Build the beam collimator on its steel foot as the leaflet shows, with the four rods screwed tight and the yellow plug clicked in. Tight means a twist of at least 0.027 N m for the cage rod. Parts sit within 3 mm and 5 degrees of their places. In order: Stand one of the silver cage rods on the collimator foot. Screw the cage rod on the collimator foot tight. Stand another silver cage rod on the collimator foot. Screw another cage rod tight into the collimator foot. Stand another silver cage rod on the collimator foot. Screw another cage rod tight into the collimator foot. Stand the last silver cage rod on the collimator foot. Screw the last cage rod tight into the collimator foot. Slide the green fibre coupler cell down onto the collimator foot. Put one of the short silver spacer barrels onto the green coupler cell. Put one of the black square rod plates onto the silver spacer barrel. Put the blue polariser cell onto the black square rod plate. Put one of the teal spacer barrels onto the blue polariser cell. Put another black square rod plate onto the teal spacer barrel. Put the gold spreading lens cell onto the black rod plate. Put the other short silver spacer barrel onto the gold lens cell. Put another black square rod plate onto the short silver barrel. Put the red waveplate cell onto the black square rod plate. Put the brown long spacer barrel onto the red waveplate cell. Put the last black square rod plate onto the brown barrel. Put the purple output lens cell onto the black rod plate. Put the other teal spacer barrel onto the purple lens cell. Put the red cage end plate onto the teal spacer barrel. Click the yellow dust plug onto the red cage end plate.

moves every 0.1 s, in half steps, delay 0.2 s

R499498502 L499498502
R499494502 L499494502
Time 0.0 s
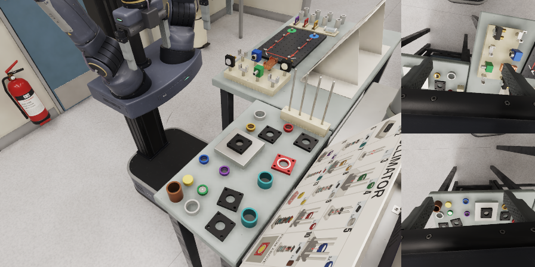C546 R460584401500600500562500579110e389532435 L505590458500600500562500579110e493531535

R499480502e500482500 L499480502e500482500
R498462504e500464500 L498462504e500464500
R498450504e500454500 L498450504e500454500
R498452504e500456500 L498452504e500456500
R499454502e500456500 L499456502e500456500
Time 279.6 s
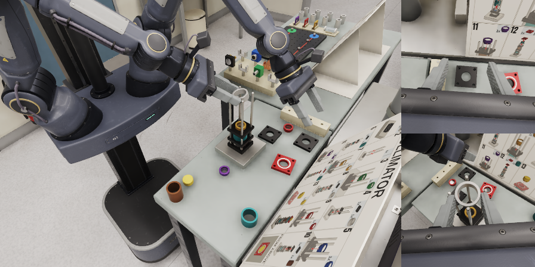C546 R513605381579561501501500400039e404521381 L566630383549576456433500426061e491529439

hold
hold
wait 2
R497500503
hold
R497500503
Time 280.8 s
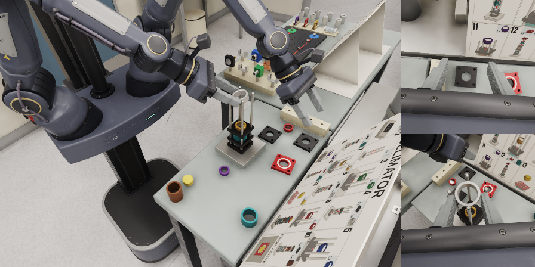C546 R513606381579561501501500400039e405520385 L566630383549576456433500426061e491529439

R498542504
R498552499
R496556498
R496554498
R498544499
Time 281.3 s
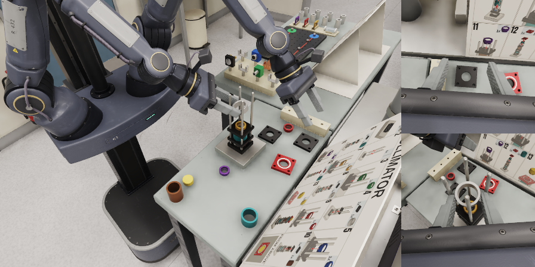C546 R513615381579561501502500400039e413523397 L566630383549576456433500426061e491529439

R498534499
R496522500
R497514501
hold
hold
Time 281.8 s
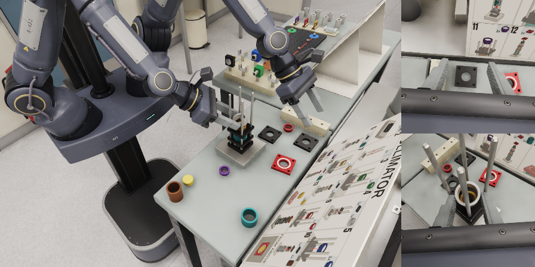C546 R513626381579561501501500400039e422529405 L566630383549576456433500426061e491529439

hold
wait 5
R496500498
R496502498
R496504500
R497506501
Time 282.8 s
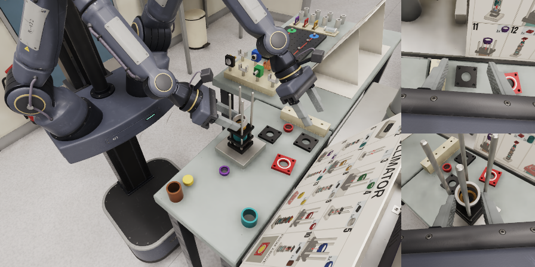C546 R513627381579561501501500400039e423530405 L566630383549576456433500426061e491529439

R497508501
R498508499
R496508498
hold
R497502501
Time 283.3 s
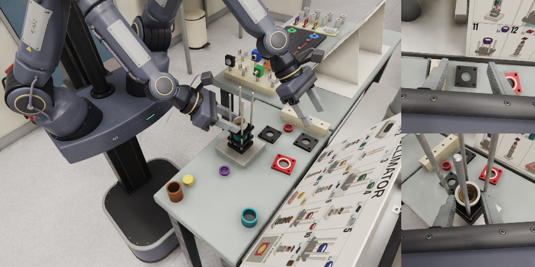C546 R513629381579561501501500400039e425531406 L566630383549576456433500426061e491529439

hold
hold
hold
R496498500
R496498500500500500507
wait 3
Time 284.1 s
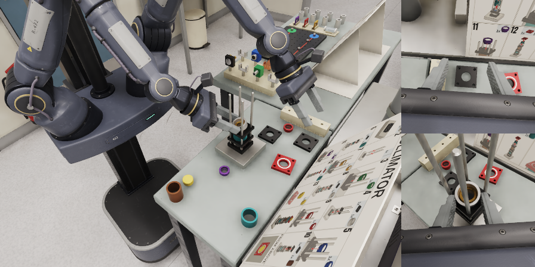C546 R513630381579561501501500400039e425532406 L566630383549576456433500426061e491529439

hold
hold
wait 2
R485496500
R472494499
R459488500
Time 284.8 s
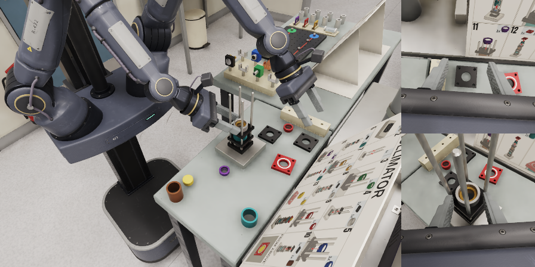C546 R512629381579561501501500400046e425532406 L566630383549576456433500426061e491529439

R449484498
R439480485
R433482467499500502505
R433488448500500504500
R434492435500498504500
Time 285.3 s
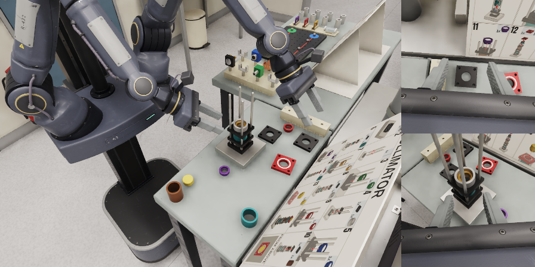C546 R500626379579561501501500400046e418527406 L566630383549576456433500426061e491529439

R436494430500498504497
R435494429500498506500e465484440 L497500501
R436496432500498506500e464488448 L497510501
R436496432500498504507e463492449 L497522501
R440496436500500504500e465494455 L497538501
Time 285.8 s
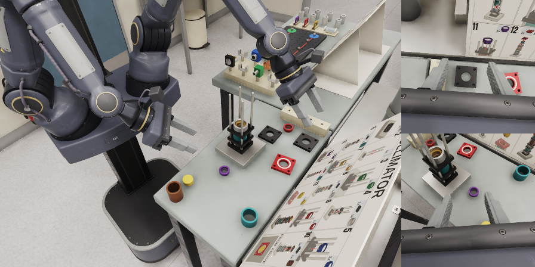C546 R483624362576565502503500400049e408521391 L566630383549576456433500426061e492529439

R446494442500500504500e472494464 L497548501
R457496453498500504500 L499544502
R467498464498498504500 L497532501
R476498475 L497522501
R485498485 L497514501
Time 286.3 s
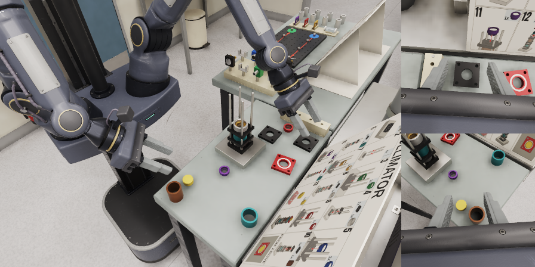C546 R469623347574567502504500400048e399519380 L566641383549576456433500426061e502535444

hold
R496498498
L498498499
hold
L497500501
L497512501
L497526501e522522505
